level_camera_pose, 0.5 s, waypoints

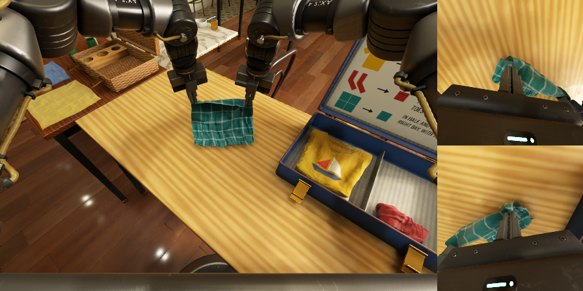R 107 425 534, -5 99 15, 94 10 -32, 2. L -90 419 533, 5 99 15, 93 -10 36, 2. Base. Head 0 52. Camera 556, 0 79 61, 100 0 0
R527606383495599515594510468002 L477605383505599515593490536002 B500500500 E500500

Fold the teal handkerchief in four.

R527611388495598519594511468000 L477609388505598518593489535003
